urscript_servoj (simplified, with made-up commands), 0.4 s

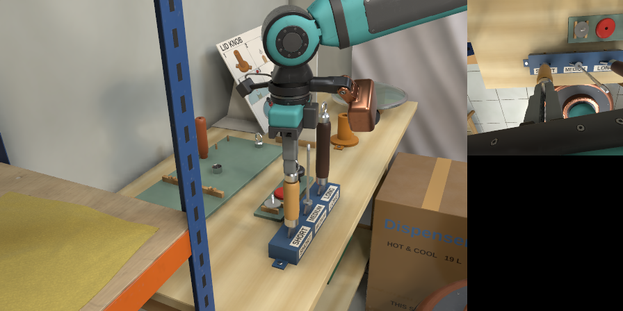R joints -44 -8 113 0 76 -162, 422 349 180, 0 0 -100, 44 -90 0, 5. Camera -19 897 545, 66 -61 -44, -70 -71 -6
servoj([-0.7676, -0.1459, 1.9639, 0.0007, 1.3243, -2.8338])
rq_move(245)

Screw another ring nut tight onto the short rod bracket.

servoj([-0.7679, -0.1456, 1.9642, 0.0015, 1.3248, -1.8028])
rq_move(254)
